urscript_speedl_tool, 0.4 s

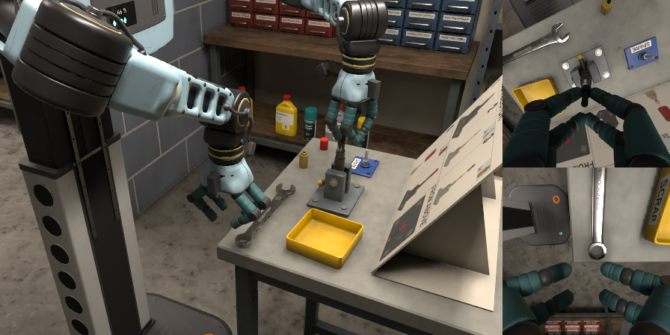R -45 519 689, 0 100 0, 89 0 -46, 29, tips 19 -23 109, 19 23 109, -19 23 109, -19 -23 109. L 188 418 830, 0 100 0, 76 0 64, 7, tips 18 11 130, 19 -12 131, -19 -7 128, -19 4 128. Base. Camera 575, -1 51 86, 100 1 0

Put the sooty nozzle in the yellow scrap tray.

speedl(in_tool([0.000, 0.000, 0.000, 0.00, 0.00, 0.00]), a=5) # right
rq_move(188) # right
set_thumb([0.000, 0.000, 0.000]) # right
set_index([0.000, 0.000, 0.000]) # right
set_middle([0.000, 0.000, 0.000]) # right
set_ring([0.000, 0.000, 0.000]) # right
speedl(in_tool([-0.023, -0.044, -0.068, 0.00, 0.00, 0.00]), a=5) # left
rq_move(255) # left
set_thumb([0.000, 0.000, 0.000]) # left
set_index([0.000, 0.004, -0.001]) # left
set_middle([0.000, 0.000, 0.000]) # left
set_ring([0.000, -0.003, 0.000]) # left
set_base([0.000, 0.000, 0.000])
